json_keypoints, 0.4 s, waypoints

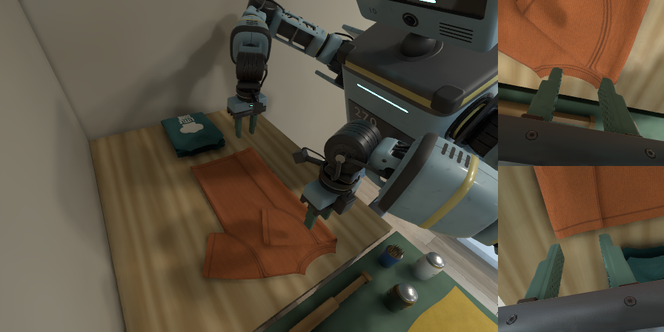R 486 -190 109, -1 0 -100, 100 8 -1, 40. L 481 174 109, -1 0 -100, -100 -9 1, 40. Base. Camera 784 356 536, -38 -63 -68, -89 45 8
{"right": {"points": [486.8, -189.7, 228.5, 456.0, -192.6, 108.8, 515.7, -187.7, 108.3]}, "left": {"points": [482.2, 174.5, 228.9, 451.0, 171.2, 109.2, 511.0, 176.9, 108.6]}, "base": [0.0, 0.0, 0.000]}

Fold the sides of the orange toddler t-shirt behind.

{"right": {"points": [568.8, -177.2, 190.0, 538.4, -180.0, 70.2, 598.0, -175.1, 69.9]}, "left": {"points": [634.8, 140.8, 193.2, 604.1, 137.6, 73.4, 664.0, 143.3, 73.0]}}
